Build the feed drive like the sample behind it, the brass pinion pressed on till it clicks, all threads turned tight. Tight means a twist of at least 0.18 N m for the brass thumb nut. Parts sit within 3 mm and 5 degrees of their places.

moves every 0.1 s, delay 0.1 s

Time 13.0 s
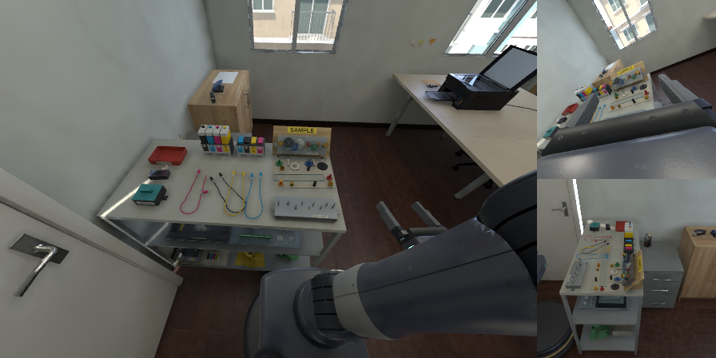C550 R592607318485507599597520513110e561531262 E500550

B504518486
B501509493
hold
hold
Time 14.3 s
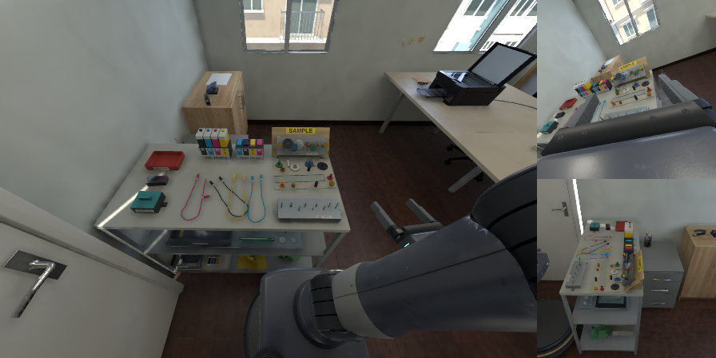C550 R588609320478512597597514520110e558531263 E500550

R478509510495485486500
R475510510495483484500
R472511509495480481500
R471513508495478479500
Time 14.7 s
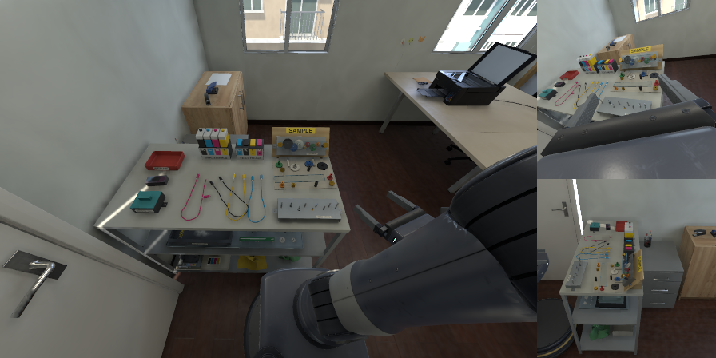C550 R578613325461526588591495542110e554530265 E500550

R470514506496475477500
R471513504497473475500
R473513502499472473500
R474512501501470472500
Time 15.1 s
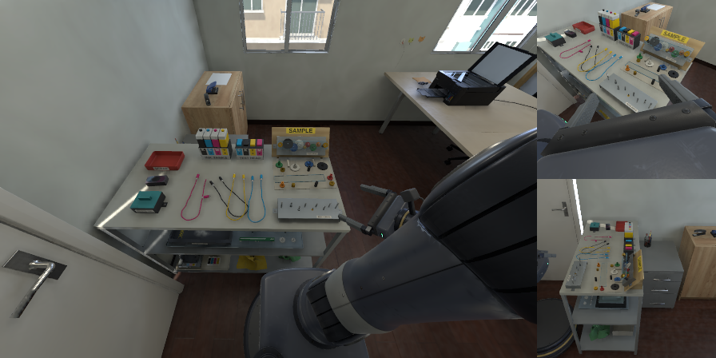C550 R565619327444549567561469573110e548529265 E500550

R477511500502468472500
R481509500504468472500
R484506501507467472500
R486504502507467472500
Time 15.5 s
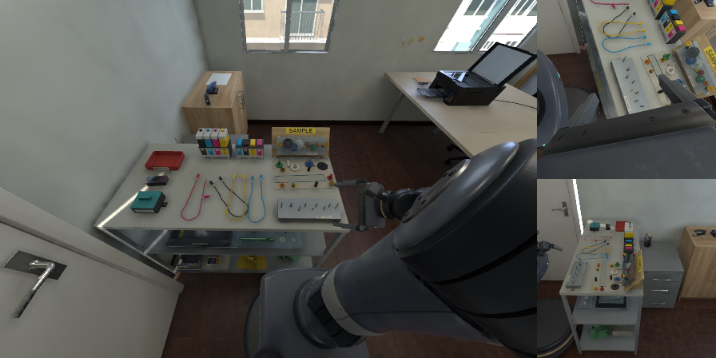C550 R556624327444572542502451587110e540529261 E500550

R491503504505469473500
R496500505504472474500
R499496508505474475500
R499493512507475476500
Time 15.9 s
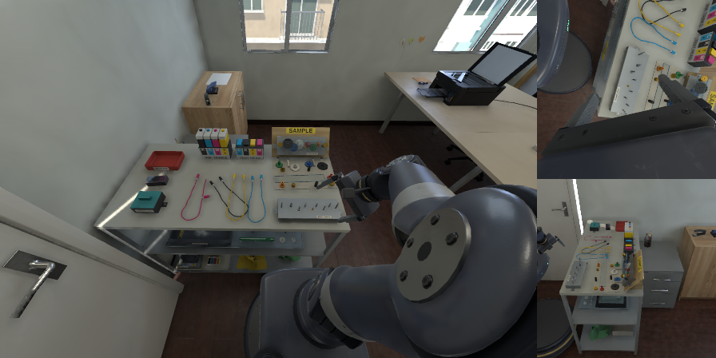C550 R553624330466590525439458567110e537530252 E500550

R498489515508476477500
R497486516509478479500
R495484517509480481500
R494482517510481483500
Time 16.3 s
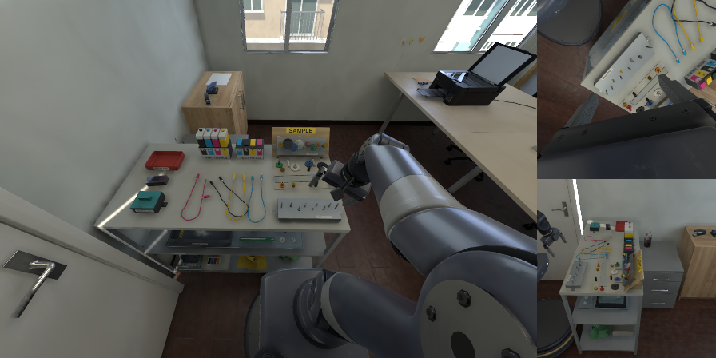C550 R551619336485595528412475540110e538531247 E500550

R493482517510483485500
R492483515509486488500
R492484513507488490500
R493486511506490492500
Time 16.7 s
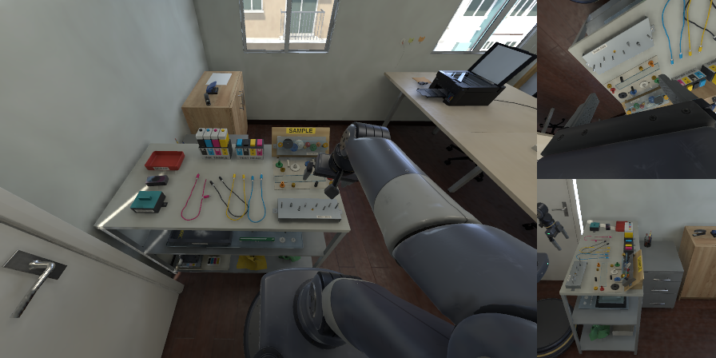C550 R548611343498592539401492515110e540532242 E500550

R494489508505492494500
R496492505504494496500
R498496503502497498500
R500499501
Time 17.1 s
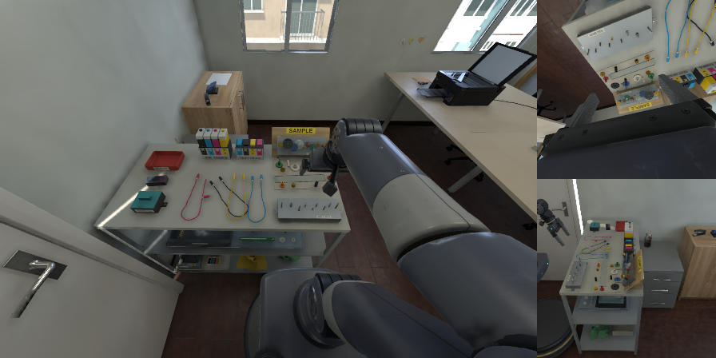C550 R546607346501589545400500503110e542532239 E500550

hold
hold
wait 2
R501502500
R501508500e500509500
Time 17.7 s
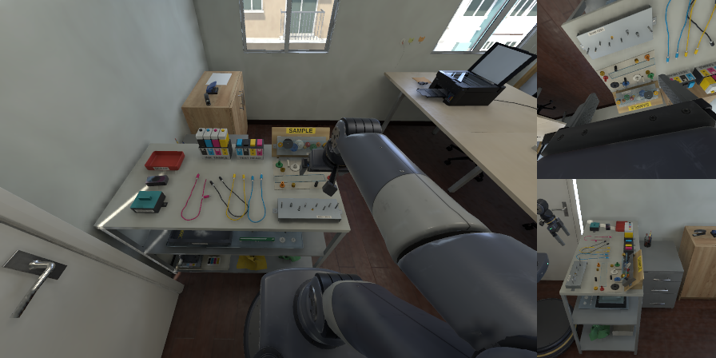C550 R546607346501589545400500503110e542532239 E500550

R500516500e500518499
R500522500e500522500
R500526500e500521501
R501526500e500521501
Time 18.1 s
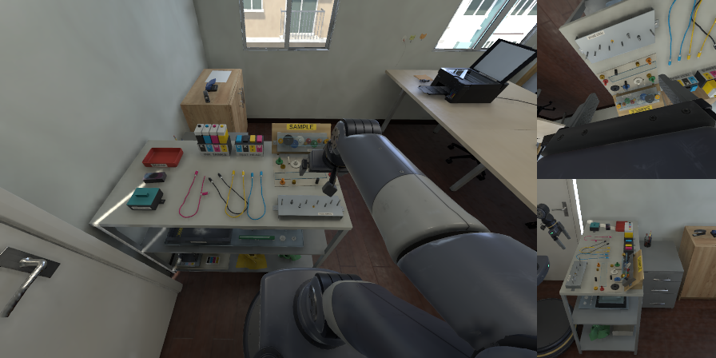C550 R546608346501589545400500503110e542531239 E500550

R501522500e500521500
R500520500e500521500
R500521500e500521500
R501520500e500521500
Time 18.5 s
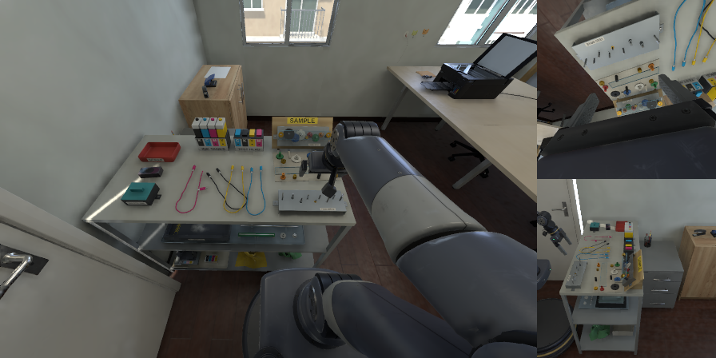C550 R546608346501589545400500503110e542531240 E500550

R501521500e500521500
R500518500e500521499
R500513500e500520498
Re500511498
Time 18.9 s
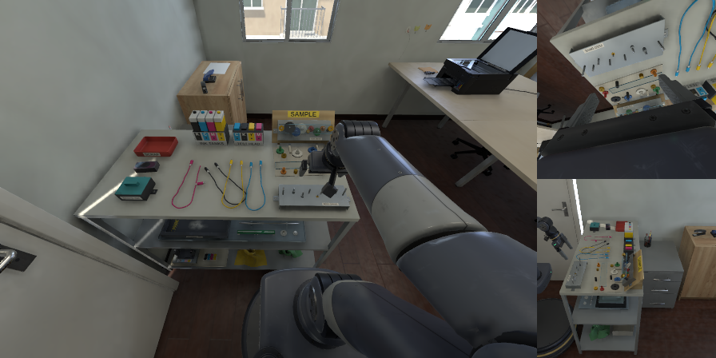C550 R546608346501589545400500503110e542531240 E500550

hold
hold
hold
hold
R498508510497500500490
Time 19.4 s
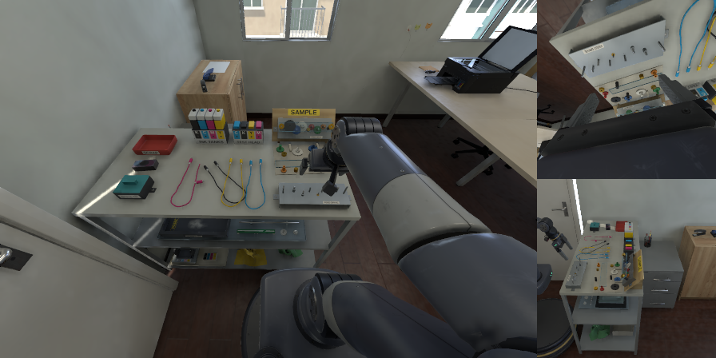C550 R546606346501589545400500503110e542533239 E500550

R496516521494499500474
R493522532491498500500
R492525537489498500468
R491528540487498500500
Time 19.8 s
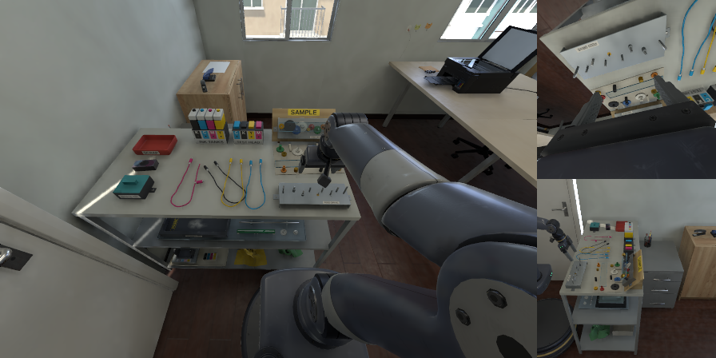C550 R544612354501593538400500502090e543530254 E500550

R491528539488497500471
R491527538489497500500
R491526536489498500475
R492527536489498500500
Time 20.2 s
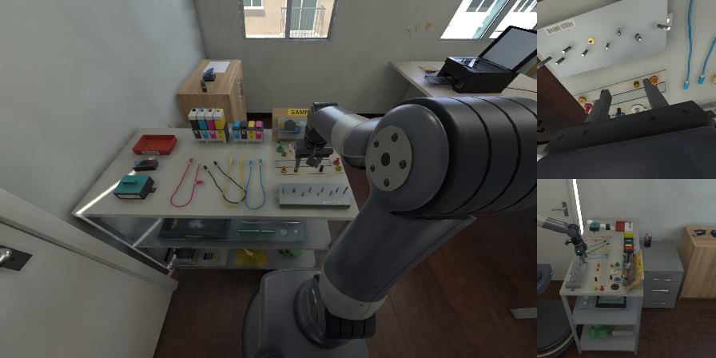C550 R540624371500598519400500498054e542532284 E500550

R493526533490498500487
R494523525492499500500
R496518516495499500500
R499509508
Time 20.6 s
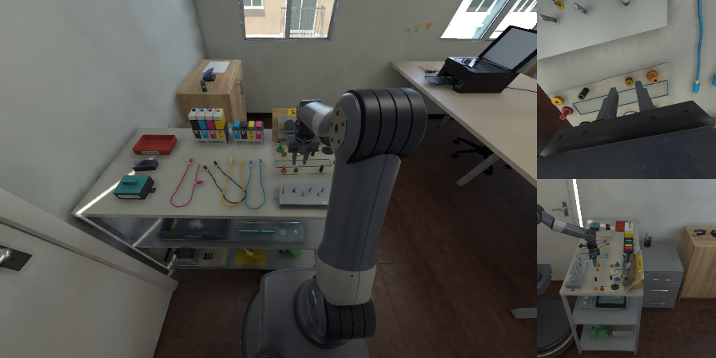C550 R537635385500600503400500496032e540541308 E500550

R500502502
hold
hold
hold
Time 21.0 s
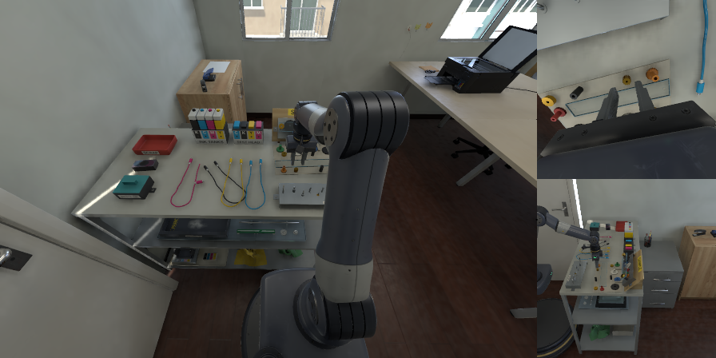C550 R536638388500600502400500495032e540544312 E500550

hold
R501499499
R501499498
R501499498
R501499499
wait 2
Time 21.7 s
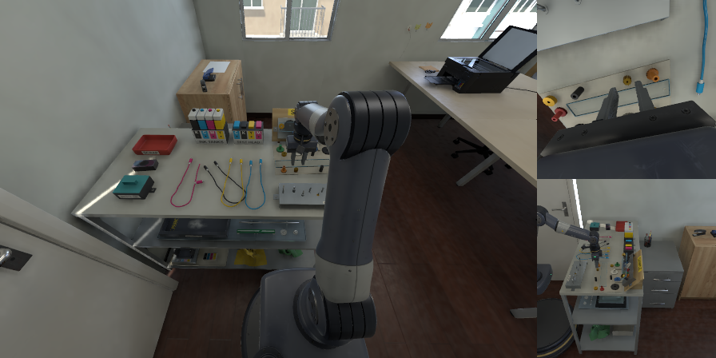C550 R536637388500600502400500495032e540543311 E500550

R500512499
R499523499
R499523499
R500516499
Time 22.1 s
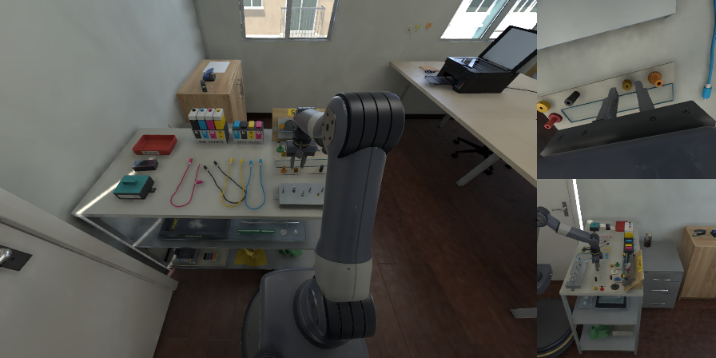C550 R536645388500600502400500495032e539545314 E500550

R501508499
hold
hold
R500499499500500500468
hold
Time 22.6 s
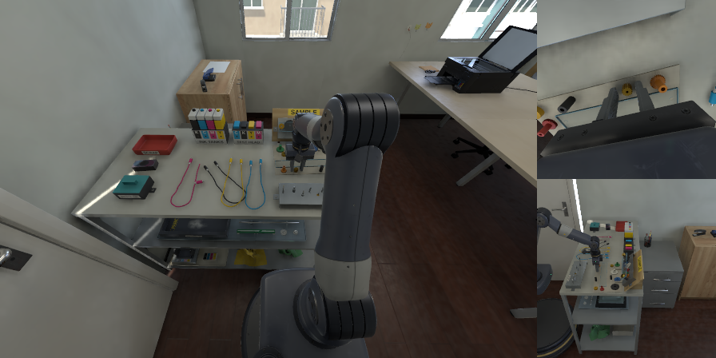C550 R536647388500600502400500495032e539546315 E500550

hold
hold
hold
hold
